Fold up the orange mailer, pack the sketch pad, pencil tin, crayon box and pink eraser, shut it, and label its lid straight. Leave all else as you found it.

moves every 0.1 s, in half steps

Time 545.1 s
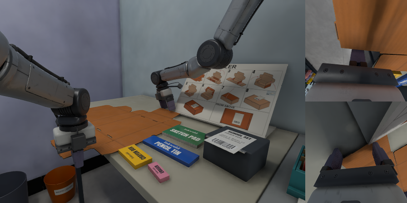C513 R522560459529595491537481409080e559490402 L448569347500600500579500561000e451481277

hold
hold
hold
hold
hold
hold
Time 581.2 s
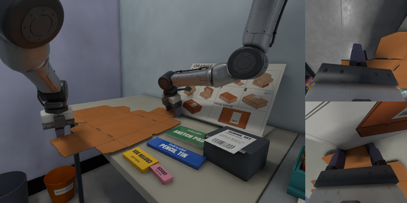C513 R528560446522593529551515415064e577498379 L416567381495600505579500561000e447477316

hold
hold
hold
hold
hold
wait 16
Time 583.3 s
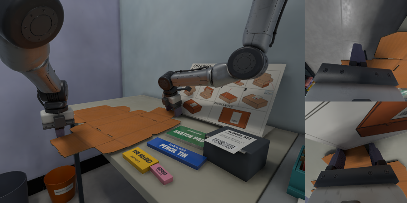C513 R528560446522593529551515415064e577498379 L416567381495600505579500561000e447477316

hold
hold
hold
hold
hold
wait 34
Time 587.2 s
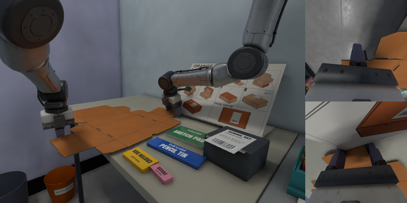C513 R528560446522593530551515415064e577498379 L416567381495600505579500561000e447477316

hold
hold
hold
hold
hold
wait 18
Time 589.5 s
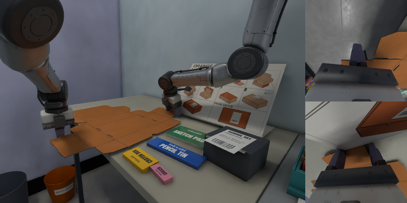C513 R528560446522593530551515415064e577498379 L416567381495600505579500561000e447477316

hold
hold
hold
hold
hold
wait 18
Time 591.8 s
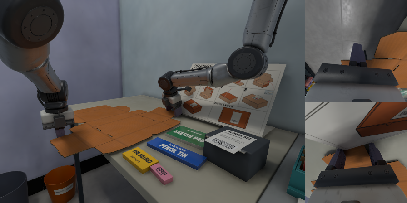C513 R528560446522593529551515415064e577498379 L416567381495600505579500561000e447477316

hold
hold
hold
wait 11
R500500502503510505500
R500500502505510505500
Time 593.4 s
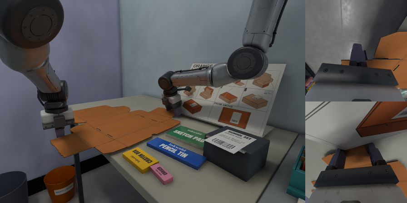C513 R528560446522593529550515415064e577498379 L416567381495600505579500561000e447477316

R500500502506510507500
R500500502506510507500
R500500502506510507500
R500498502506512507500
R500498502506512507500
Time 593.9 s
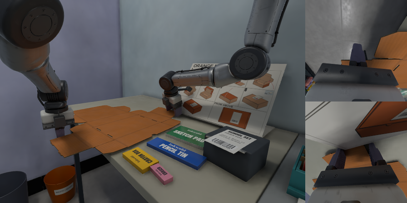C513 R528560446520593532551518416064e578498378 L416567381495600505579500561000e447477316

R500498502506512507500
R500500502506512509500
R500500502
R500500502506514509500
R500498502
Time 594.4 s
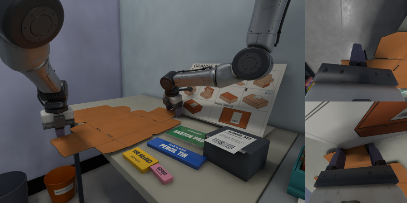C513 R529560446518592534551521417064e580498377 L416567381495600505579500561000e447477316

R500498502506514509500
hold
R500500502506514507500
R500500502504514507500
R500500502504514509500
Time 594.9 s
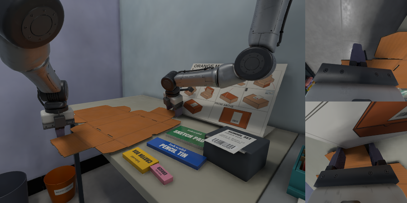C513 R529559446516592537551525417064e581498375 L416567381495600505579500561000e447477316

R500498502504514509500
R500498502504514509500
hold
R499500504506512507500
R499500504
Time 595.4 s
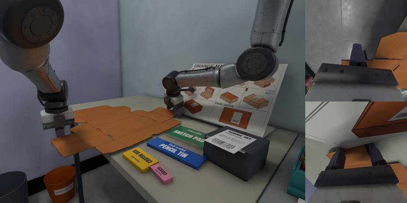C513 R529559446513591539550528418065e582498374 L416567381495600505579500561000e447477316

hold
hold
hold
hold
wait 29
R500498502501514504500
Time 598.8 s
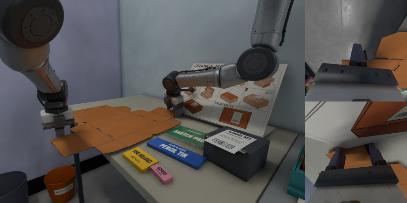C513 R529559446513591539550528418065e582498374 L416567381495600505579500561000e447477316

hold
hold
R499498504
R499498504501512504500
hold
R499498504
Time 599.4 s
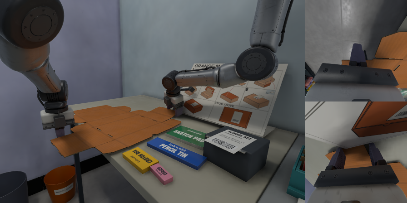C513 R529559446514591538550526417065e581498375 L416567381495600505579500561000e447477316

hold
R499496502
R499496502501512504500
hold
R499498504
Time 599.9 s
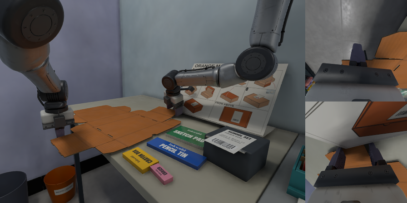C513 R529558446515592537550525417064e581498375 L416567381495600505579500561000e447477316

hold
R499496504503512503500
hold
R497496505501512504500
hold
R497496505501512504500
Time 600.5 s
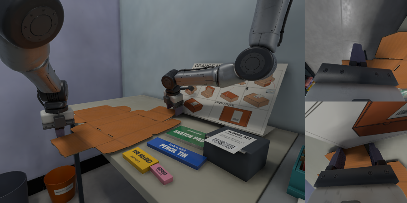C513 R529558446515592536550524417064e581498375 L416567381495600505579500561000e447477316

hold
R499496502
hold
R499498502501512504500
R499498502
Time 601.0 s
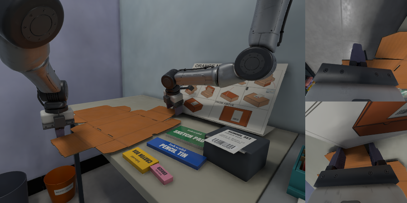C513 R529557446516592536550523417064e581498375 L416567381495600505579500561000e447477316

R499496504
R499496504503512503500
hold
hold
hold
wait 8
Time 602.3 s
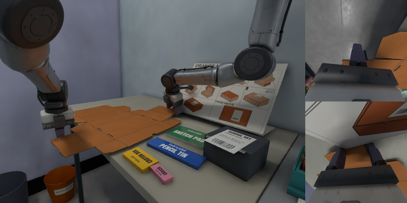C513 R529557446516592536550523417064e580498375 L416567381495600505579500561000e447477316

hold
hold
hold
hold
hold
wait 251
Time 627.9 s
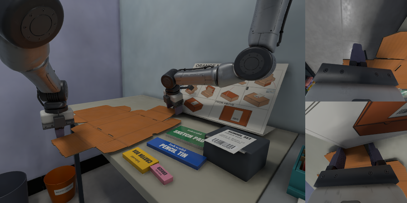C513 R529557446516592536550523417063e580498375 L416567381495600505579501561000e447477316

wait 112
R498500500501512504500
hold
hold
hold
hold
R497498503
hold
hold
hold
hold
hold
hold
hold
hold
hold
hold
hold
hold
hold
hold
hold
hold
hold
hold
hold
hold
hold
hold
hold
hold
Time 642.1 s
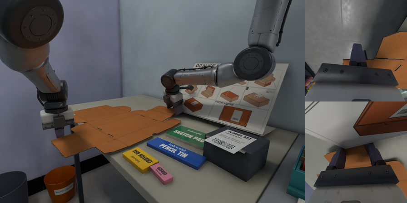C513 R529557446517592535550523417063e580498376 L415567381495600505579501561000e447477316

hold
hold
hold
hold
hold
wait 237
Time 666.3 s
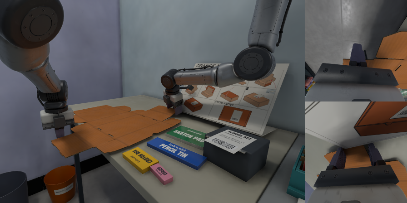C513 R529557446517592536550523417062e580498376 L416567381495600505579501561000e447477316

hold
hold
hold
hold
hold
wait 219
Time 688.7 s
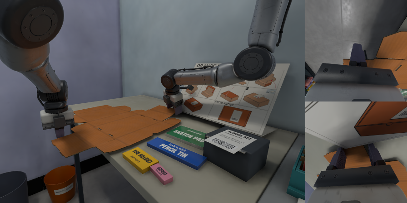C513 R529557446517592536550523417062e580498376 L416567381495600505579501561000e447477316

hold
hold
hold
hold
hold
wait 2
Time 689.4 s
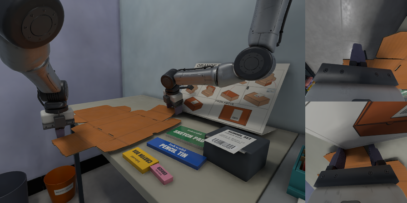C513 R529557446517591537551524417063e580498375 L416567381495600505579500561000e447477316

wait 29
L500500498
hold
hold
hold
hold
hold
hold
hold
hold
hold
hold
hold
hold
hold
hold
hold
hold
hold
hold
hold
hold
hold
hold
hold
hold
hold
hold
hold
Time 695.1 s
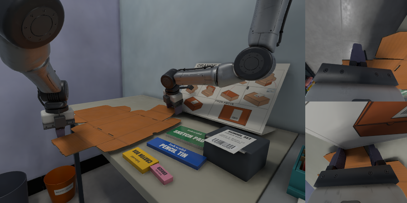C513 R529557446517591537550524417062e580498375 L416567381495600505579500561000e447477316

hold
hold
hold
hold
hold
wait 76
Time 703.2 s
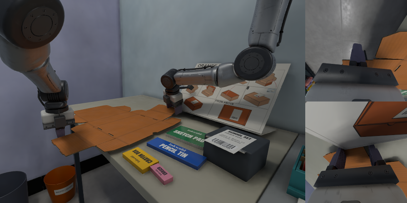C513 R529557446517591537550524417062e580498375 L416567381495600505579500561000e447477316

hold
hold
hold
hold
hold
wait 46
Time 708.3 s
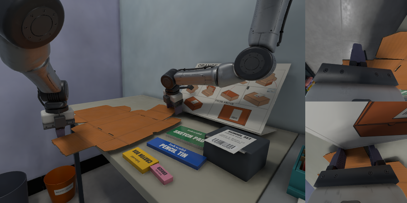C513 R529557446517591537551525417062e580498375 L416567381495600505579500561000e447477316

hold
hold
hold
hold
hold
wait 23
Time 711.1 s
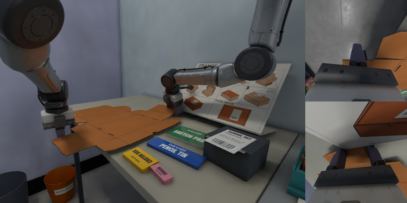C513 R529557446517591537550525417061e580498375 L416567381495600505579500561000e447477316

hold
hold
hold
hold
hold
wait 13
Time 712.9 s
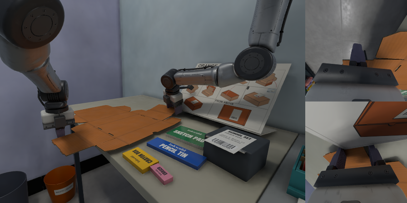C513 R529557446517591537551525417061e580498375 L416567381495600505579500561000e447477316

hold
hold
hold
hold
hold
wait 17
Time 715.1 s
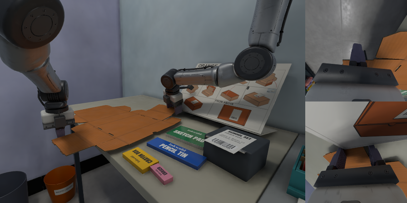C513 R529557446517591537550525417061e580498375 L416567381495600505579500561000e447477316

hold
hold
hold
hold
hold
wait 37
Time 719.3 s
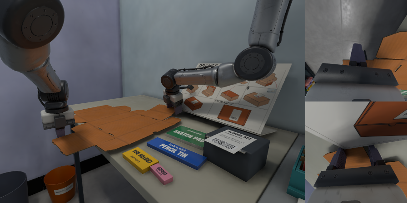C513 R529557446517591538550525417061e580498375 L416567381495600505579500561000e447477316

hold
hold
hold
hold
hold
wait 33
